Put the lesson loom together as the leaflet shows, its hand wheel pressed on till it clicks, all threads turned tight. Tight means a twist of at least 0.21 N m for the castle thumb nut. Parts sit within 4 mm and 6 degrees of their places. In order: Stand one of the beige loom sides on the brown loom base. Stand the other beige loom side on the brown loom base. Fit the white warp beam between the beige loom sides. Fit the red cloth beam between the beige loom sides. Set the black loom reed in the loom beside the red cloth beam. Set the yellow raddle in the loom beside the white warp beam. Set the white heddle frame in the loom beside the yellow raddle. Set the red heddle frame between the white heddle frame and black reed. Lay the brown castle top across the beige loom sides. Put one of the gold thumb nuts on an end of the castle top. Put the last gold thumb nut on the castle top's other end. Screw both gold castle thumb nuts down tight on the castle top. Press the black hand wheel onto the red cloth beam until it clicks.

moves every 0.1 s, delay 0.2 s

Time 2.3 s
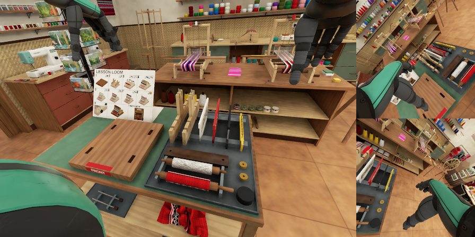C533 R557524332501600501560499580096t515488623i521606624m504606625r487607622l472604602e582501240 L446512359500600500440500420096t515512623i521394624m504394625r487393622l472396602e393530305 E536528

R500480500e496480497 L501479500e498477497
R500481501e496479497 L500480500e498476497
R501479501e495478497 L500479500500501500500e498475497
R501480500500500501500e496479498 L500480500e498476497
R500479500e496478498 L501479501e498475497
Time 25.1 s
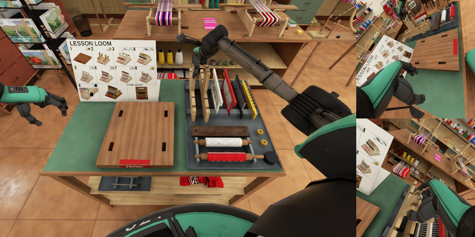C552 R515601401485599500501500600037t515513624i515587625m506545563r490542556l478541551e574565308 L389602335500600499422499438058t515490624i524419626m506416625r490460567l479461560e382561242 E480551

R491478482 L500500500t500501500i500501500m500501500
R487482474 Lt500489499i500505499m500506499r500500498l500500499
R482487467 Lt500498500i500501500m501502500r500500499l500499500
R479491461 Lt500491499i500505499m500505499l500500499
R475496456 Lt500503500i500499500m500499500l500500501
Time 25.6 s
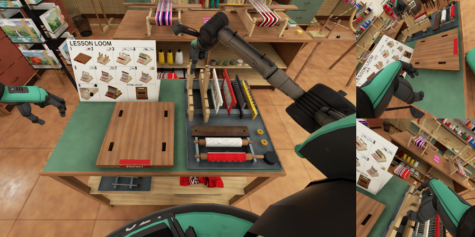C552 R510590392485599500501500600037t515513624i515587625m506545563r490542556l478541551e576564308 L389602335499600499422499438043t515481624i524424625m506423625r490460566l479461559e382561242 E480551

R471498454
R467500454e491507499
R463500458499500500500e484508502
R459501462e475509505
R455501468e467510506
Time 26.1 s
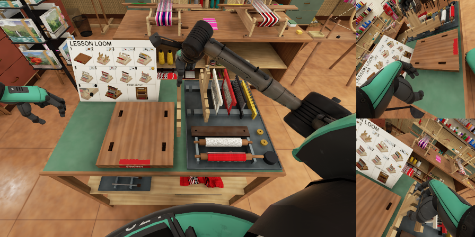C552 R496589370485599500502500600037t515513624i515587625m506545563r490542556l478541551e575568306 L389602336499600499422499438044t515483624i524424625m506423625r490460566l479461560e382561242 E480551

R451500474e460508508
R448500480e454505508
R446500485e451502507
R444499489e449498505
R444500492e449495503
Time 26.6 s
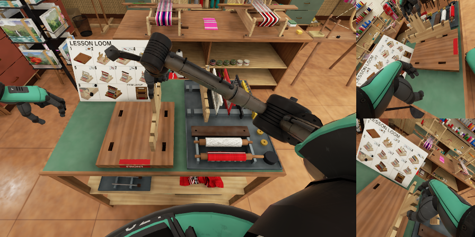C552 R471590357486599500502501600037t515513624i515587625m506545563r490542556l478541551e558572309 L389602335499600499422499438044t515483624i524424625m506423625r490460566l479461560e382561242 E480551

R445501494e450492500
R447502495e452491498
R450502496e455489496
R456504497
R463505497
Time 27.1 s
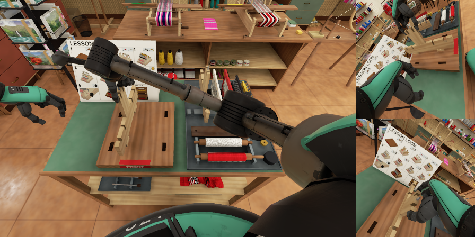C552 R443591354486599499502501600037t515513624i515587625m506545563r490542556l478541551e532569311 L389602336499600499422499438044t515483624i524424625m506423625r490460566l479461560e383561242 E480551

R473507497
R481507499e486491498
R490506500e494491502
R495504500e498493503
R498502500e500496503
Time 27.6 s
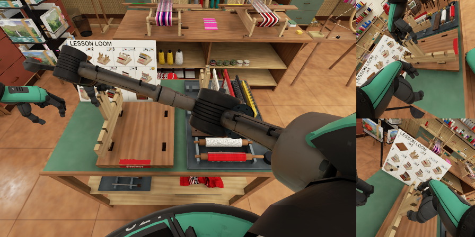C552 R427595353486599499501501600037t515513624i515587625m506545563r490542556l478541551e517564308 L389602336499600499422499438044t515483624i524424625m506423625r490460566l479461560e383561243 E480551

R499501500e501496504
hold
hold
hold
hold
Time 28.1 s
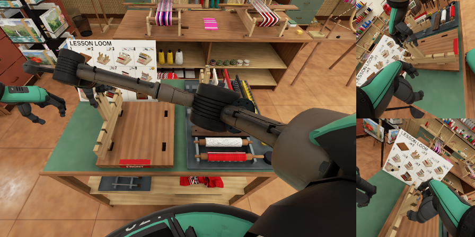C552 R426596353486599500501501600037t515513624i515587625m506545563r490542556l478541551e516562309 L389602335499600499422499438044t515483624i524424625m506423625r490460566l479461560e383561242 E480551

hold
R501499499
hold
hold
R501498500
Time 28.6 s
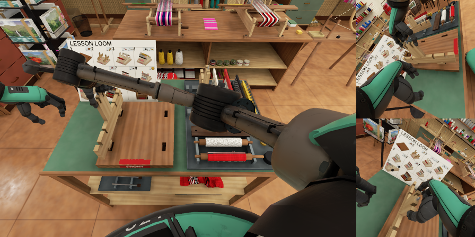C552 R426596353485599500501501600037t515513624i515587625m506545563r490542556l478541551e516562310 L389602335499600499422499438044t515483624i524424625m506423625r490460566l479461560e382561242 E480551

hold
hold
hold
hold
R501499499
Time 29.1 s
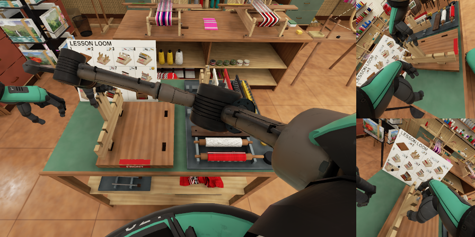C552 R427596353485599500501501600037t515513624i515587625m506545563r490542556l478541551e517562310 L389602335499600499422499438044t515483624i524424625m506423625r490460566l479461560e382561242 E480551

R502500498501500500500
R503500498
R503499498501500500500
R502499499
R501501499
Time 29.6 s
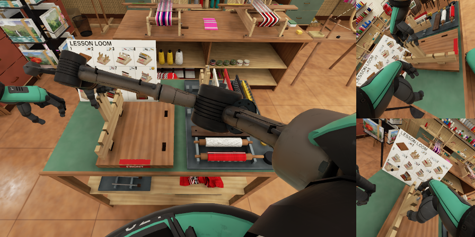C552 R427596352486599500501500600037t515513624i515587625m506545563r490542556l478541551e517562310 L389602335499600499422499438044t515483624i524424625m506423625r490460566l479461560e382561242 E480551

R500502499
R500504499
R500504499
R501505499
R501505500
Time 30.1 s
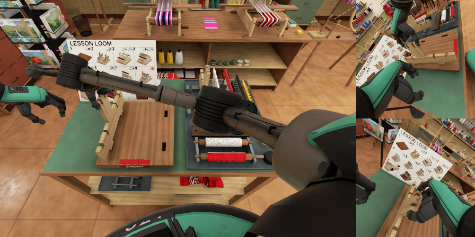C552 R427597352485599501501499600037t515513624i515587625m506545563r490542556l478541551e518563309 L389602335499600499422499438044t515483624i524424625m506423625r490460566l479461560e383561242 E480551

R501505500
R500505499
R500505499
R500505500
R500504500
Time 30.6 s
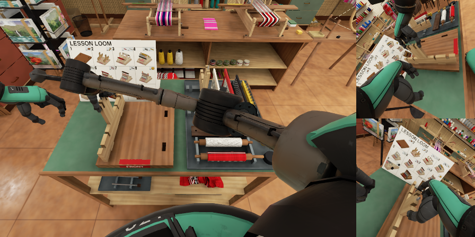C552 R428601352486599501501499600037t515513624i515587625m506545563r490542556l478541551e518564309 L389602335499600499422499438044t515483624i524424625m506423625r490460566l479461560e382561242 E480551

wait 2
Rt502513499i501487500r500501500
Rt501505500i500495500
Rt500499500i500501500r500499500
Rr500499500
Rt500498500i500501500
Rt500498500i500502500
Rt500495500i500504500m500500501
Rt500491500i500506500m500499505r500498503l501498502
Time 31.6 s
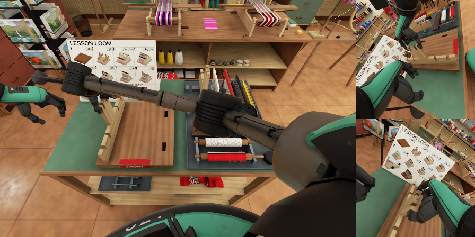C552 R427602352485599501501499600040t515512624i515589625m506545563r490542556l478541551e518565308 L389602335499600499422499438044t515483624i524424625m506423625r490460566l479461560e382561242 E480551

Ri500503500m500500506r500499506l501498505
Ri500499500m500500506
Rm500500506r500500503
Rt499499500m500499505r500500502l500500502
Rr500500502
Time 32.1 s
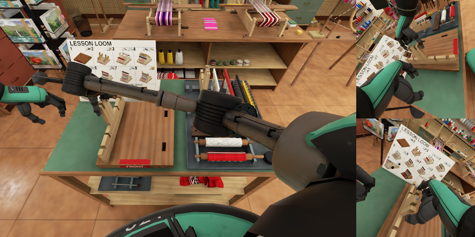C552 R427602352485599501501499600051t516503624i515594625m506544569r490540561l479539555e518565308 L389602335499600499422499438044t515483624i524424625m506423625r490460566l479461560e382561242 E480551

Rm500500502r500500502l500500502
Rr500500502
Rr500500502l500500502
R500495500
R501490500r500500501
R502479501
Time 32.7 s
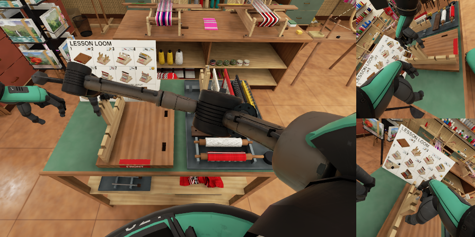C552 R428602352486599501501499600051t515502624i515592625m506544574r490540565l478539559e518565308 L389602335499600499422499438044t515483624i524424625m506423625r490460566l479461560e382561242 E480551

R505470502t500498500i500501500
R513466506t500496500i500504500
R524470511e519491513
R536479518e530495514
R544490522e538501512
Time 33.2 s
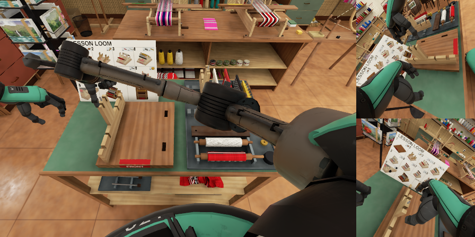C552 R431589354485599501501499600055t515499624i515595625m506544574r490540566l478539560e520562311 L389602336500600499422499438044t515483624i524424625m506423625r490460566l479461560e383561243 E480551

R549498524e541505509
R549500524e542504506
R549500524
R549500524
R549501524
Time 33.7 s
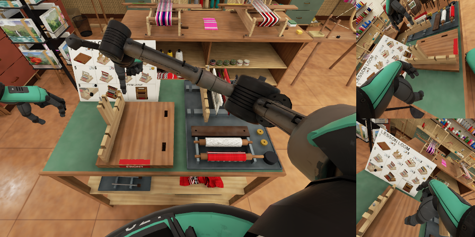C552 R454585365485599501501499600057t515498624i515597625m506544574r490540566l478539560e539562316 L389602335499600499422499438044t515483624i524424625m506423625r490460566l479461560e382561242 E480551

R549500525
R549500525
R549500524e537494496
R549501524e535492495
R550500524e533492494
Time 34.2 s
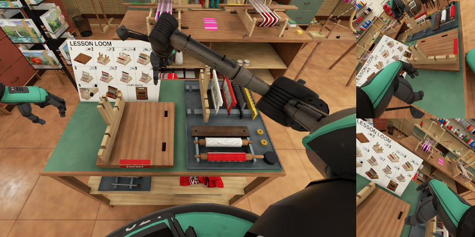C552 R480586377485599501501499600057t515498624i515597625m506544574r490540566l478539560e559563315 L389602336499600499422499438044t515483624i524424625m506423625r490460566l479461560e382561242 E480551

R550501524
R549500525
R549500525
R549501524499500499500
R548503523
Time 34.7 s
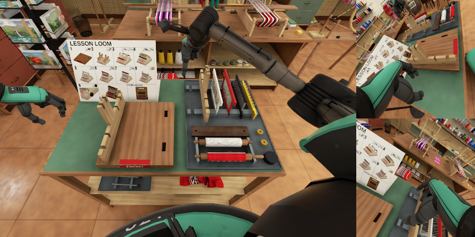C552 R505586389485599501501499600057t515498624i515597625m506544574r490540566l478539560e575559311 L389602336499600499422499438044t515483624i524424625m506423625r490460566l479461560e382561243 E480551

R545504522
R537509518
R527513514
R516513508
R507511503
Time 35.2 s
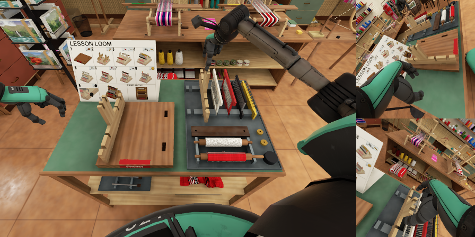C552 R527589400486599499501501600057t515498624i515597625m506544574r490540566l478539560e584556308 L389602336499600499422499438044t515483624i524424625m506423625r490460566l479461560e382561243 E480551

R501506500
hold
R500500500
R500500500
hold
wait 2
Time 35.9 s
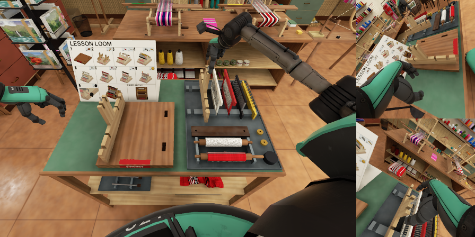C552 R530593401486599500501500600057t515498624i515597625m506544574r490540566l478539560e585557307 L389602336499600499422499438044t515483624i524424625m506423625r490460566l479461560e382561242 E480551

hold
R499499500
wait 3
R501508500
R501517501e501502498
R501523501500500501500
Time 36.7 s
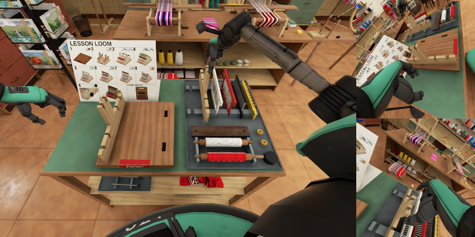C552 R530593401486599500501500600057t515498624i515597625m506544574r490540566l478539560e585557307 L389602336499600499422499438044t515483624i524424625m506423625r490460566l479461560e382561242 E480551

R501523501t500503500i500497500
R500521500t500505500i500494500
R500517499
R500509499t500505500i500495500
Rt500505500i500494500
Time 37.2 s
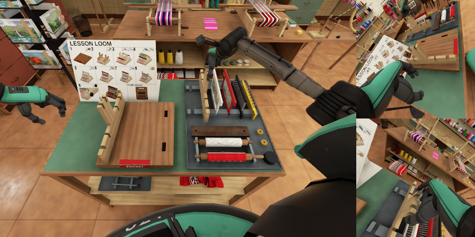C552 R530604402485599500501500600051t515501624i515592625m506544574r490540566l478539560e584560306 L389602335499600499422499438044t515483624i524424625m506423625r490460566l479461560e382561242 E480551

R500500500t500505500i500494500
Rt500504500i500495500
Rt500504500i500495500
Rt500504500i500499500
Rt500504500i500495500m500500499
Rt501510500i501489500m500500497r500500497l501500498
Rt501515499i501484499
Rm500500497r500500497l501501497
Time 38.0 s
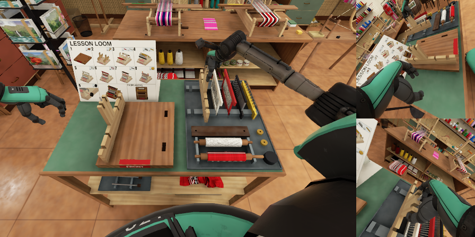C552 R530606402485599500501500600041t515508624i515584625m506544574r490540566l478539560e584560305 L389602336499600499422499438044t515483624i524424625m506423625r490460566l479461560e382561243 E480551

Rt501516499i501484498m500500497r500500497l501501497
R500499500m500500497
R500498500m500500497r500500497l500500498
R500495500m500500497r500500497l500500498
R500491499
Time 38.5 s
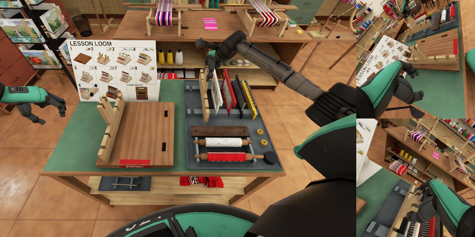C552 R530606402485599500501500600039t515509624i515582625m506544569r490540561l479540555e584560305 L389602336499600499422499438044t515483624i524424625m506423625r490460566l479461560e382561242 E480551

R500485499m500500497r500501497l500501498
R499481498
R497476497m500500497l500501498
R494475494
R489476489m500501498r500501499l500501499
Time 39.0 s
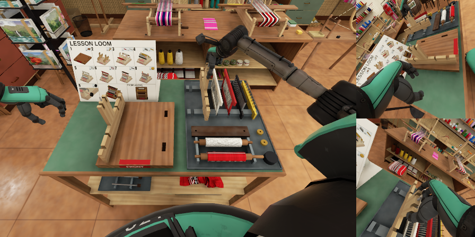C552 R530601401485599500501500600039t515509625i515582625m506544565r490541557l478541552e585559306 L389602335499600499422499438044t515483624i524424625m506423625r490460566l479461560e382561242 E480551

R485481483
R479486477
R474490472r499501499
R469495467
R466498464e497504500
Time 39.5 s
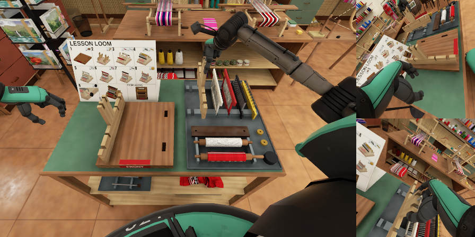C552 R524591395485599500502500600040t515509625i515582625m506545562r490542556l478542551e586557306 L389602335499600499422499438044t515483624i524424625m506423625r490460566l479461560e382561242 E480551

R464500462e494505501
R464501462e491507502
R463502461
R464503461
R465502463500500500500
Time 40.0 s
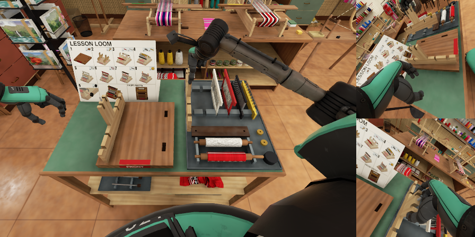C552 R506590377485599501502500600040t515509625i515582625m506545562r490543556l478542551e584560306 L389602336499600499422499438044t515483624i524424625m506423625r490460566l479461560e382561242 E480551

R467504465
R471505469
R476506474
R482507480
R487507486
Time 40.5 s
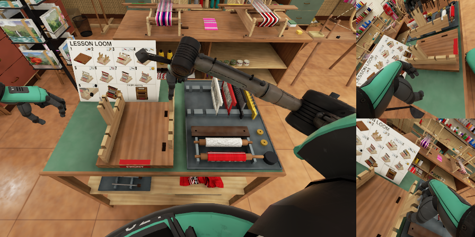C552 R489593359485599501502500600040t515509625i515582625m506545562r490543556l478542551e575567307 L389602336499600499422499438044t515483624i524424625m506423625r490460566l479461560e383561242 E480551

R492507491
R496504495
R499503498
R500501499
hold
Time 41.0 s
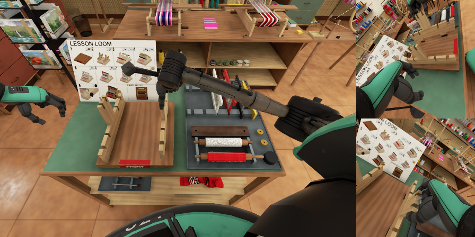C552 R483597352485599501502500600040t515509625i515582625m506545562r490543556l478542551e570570307 L389602335499600499422499438044t515483624i524424625m506423625r490460566l479461560e382561242 E480551

Rt500516499r500501500
R500499500
hold
hold
hold
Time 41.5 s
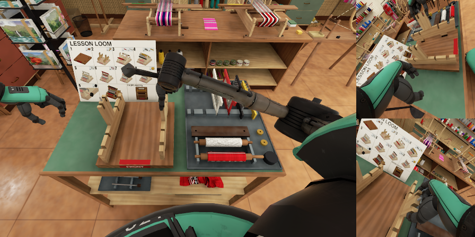C552 R482597352485599500502500600040t514509625i515582625m506545562r490543556l478542551e570570306 L389602335499600499422499438044t515483624i524424625m506423625r490460566l479461560e382561242 E480551

hold
hold
hold
R500501500e501498502
R499503500e500498502
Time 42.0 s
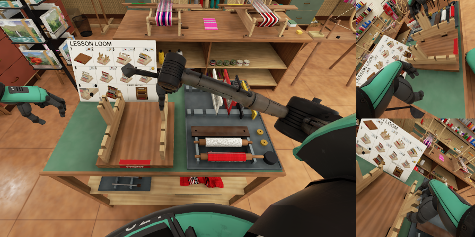C552 R482597352485599500502500600040t514509625i515582625m506545562r490543556l478542551e570570306 L389602335499600499422499438044t515483624i524424625m506423625r490460566l479461560e382561242 E480551

R499503500
R499502500
R500503500499500500500
R500503500
R500503500
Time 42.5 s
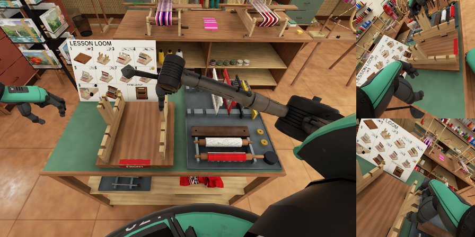C552 R482598352485599500502500600040t514509625i515582625m506545562r490543556l478542551e571570307 L389602335499600499422499438044t515483624i524424625m506423625r490460566l479461560e382561242 E480551

R500504499
R500505499
R500505500
R500505500
R500505500
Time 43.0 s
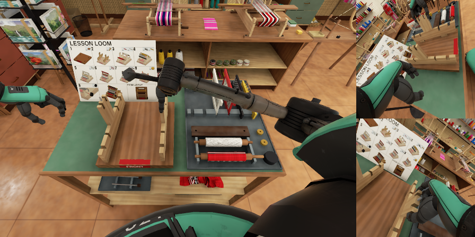C552 R482601352485599499502501600040t514509625i515582625m506545562r490543556l478542551e571571306 L389602335499600499422499438044t515483624i524424625m506423625r490460566l479461560e382561242 E480551

R500505500
R500504500
R500504499
R500504499
hold
